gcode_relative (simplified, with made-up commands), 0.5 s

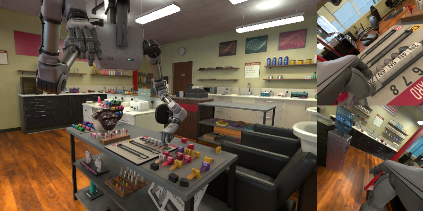R 542 -209 504, 6 12 -99, 100 3 7, 96, tips 15 -12 123, 26 105 124, 5 106 125, -16 106 122, -40 102 103. L 183 267 45, 2 -5 -100, -27 96 -6, 11, tips 15 -33 124, 22 -60 125, 5 -59 125, -12 -43 56, -28 -40 51. Base. Camera 1115 -271 431, -88 45 -13, 45 89 1

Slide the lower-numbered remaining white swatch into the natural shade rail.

T2 G91 G1 X-28.8 Y-11.9 Z0.2 A0.8 B0.7 C0.4 S0.0
